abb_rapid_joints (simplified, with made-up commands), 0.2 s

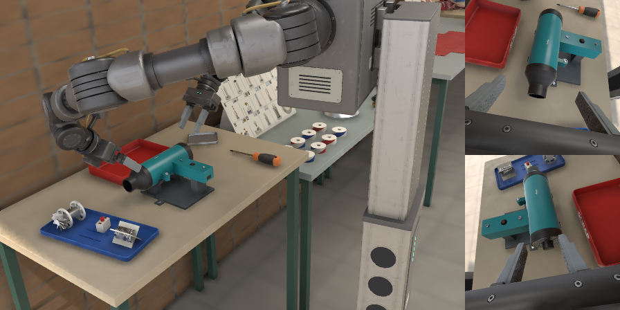R joints 84 33 -124 98 -11 4 -108, 529 -81 156, 13 70 -71, 98 -18 0, 50. L joints 78 34 -106 66 -44 41 -149, 581 198 155, -13 -69 -71, -98 18 0, 110. Torso joints 885. Base. Camera -284 1199 791, 42 -80 -44, -90 -44 -4
T_ROB_R: MoveAbsJ [84.2,32.7,-123.7,98.4,-11.0,3.8,-107.7], v10, fine, tool0;
T_ROB_R: g_MoveTo 50.2;
T_ROB_L: MoveAbsJ [78.2,33.9,-106.4,65.8,-44.1,40.6,-149.1], v10, fine, tool0;
T_ROB_L: g_MoveTo 110.0;
Set_torso [884.5];
Set_base [0.0,0.0,0.0];

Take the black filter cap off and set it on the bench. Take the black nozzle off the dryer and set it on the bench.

T_ROB_R: MoveAbsJ [83.1,32.5,-123.9,97.2,-10.4,4.2,-108.6], v50, fine, tool0;
T_ROB_L: MoveAbsJ [77.4,33.2,-106.9,64.1,-43.5,41.3,-149.9], v50, fine, tool0;
T_ROB_L: g_MoveTo 70.0;
Set_base [0.1,0.0,0.0];
